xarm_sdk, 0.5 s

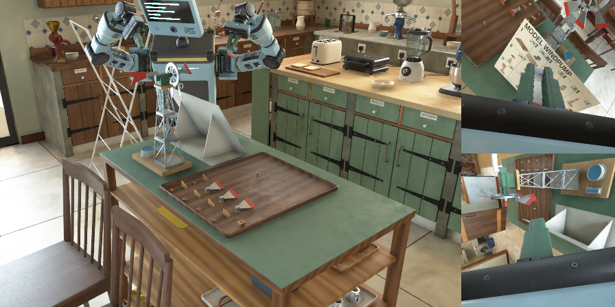R 593 -136 1356, 66 38 -65, -37 -59 -72, 0. L 549 254 1341, 67 -32 -67, -29 -94 16, 12. Base. Camera 2566 232 1692, -92 1 -40, 1 100 -1
right.set_servo_cartesian([592.9, -136.2, 1356.4, -131.9, -14.2, -47.6])
right.set_gripper_position(0)
left.set_servo_cartesian([549.0, 254.3, 1340.8, 166.3, -46.4, -7.1])
left.set_gripper_position(94)
base.move(0.0, 0.0, 0.0)

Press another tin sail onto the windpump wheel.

right.set_servo_cartesian([592.1, -136.4, 1356.9, -131.8, -14.3, -47.6])
left.set_servo_cartesian([548.2, 254.2, 1341.1, 166.3, -46.5, -7.1])
left.set_gripper_position(1)
base.move(20.3, -25.0, 6.5)
